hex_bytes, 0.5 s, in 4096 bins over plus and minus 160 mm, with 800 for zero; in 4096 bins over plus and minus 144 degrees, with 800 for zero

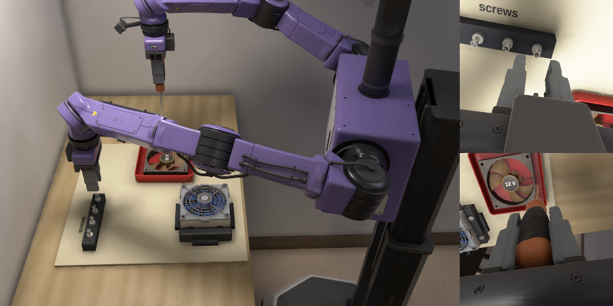R -173 684 1141, 1 100 -1, -5 1 100, 30. L -321 849 903, 0 100 0, -5 0 100, 25. Camera 948, 1 64 77, 100 -2 0

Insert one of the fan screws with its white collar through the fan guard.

800801800800800800C8E7F980C922800800800BBC
